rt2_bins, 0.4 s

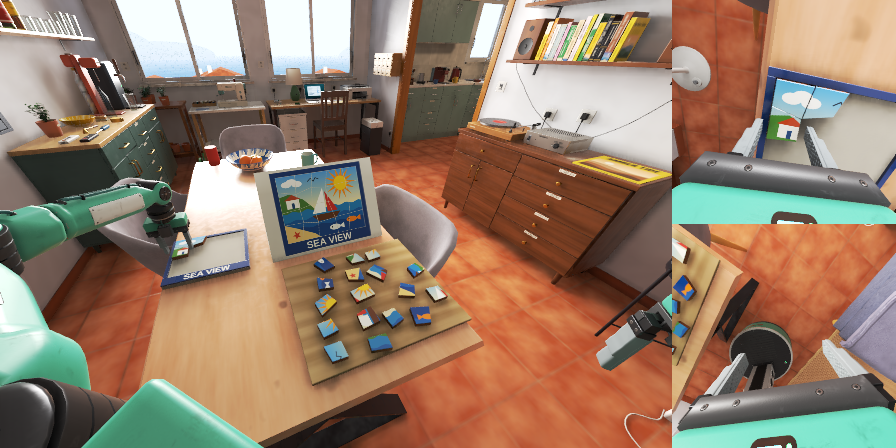R 425 -285 253, 0 0 -100, 0 -100 0, 110. L 475 780 44, -1 1 -100, 71 -70 -1, 61. Base. Camera 134 38 581, 74 34 -58, 41 -91 0

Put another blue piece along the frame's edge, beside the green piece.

0 128 128 128 128 128 128 0 127 83 145 128 129 127 113 128 128 128
